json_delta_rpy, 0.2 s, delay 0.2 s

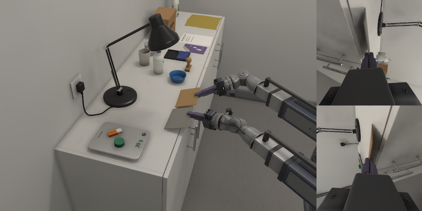R 640 -398 885, 84 44 -31, -34 -2 -94, 1. L 640 -242 886, 86 -41 -31, 33 -1 94, 1. Camera 478 756 1725, 24 -75 -62, -95 -30 0

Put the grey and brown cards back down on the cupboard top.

{"right": {"position": {"x": 0.7, "y": 0.5, "z": -0.2}, "grip": 0.00}, "left": {"position": {"x": 0.2, "y": 0.7, "z": 0.0}, "grip": 0.00}}
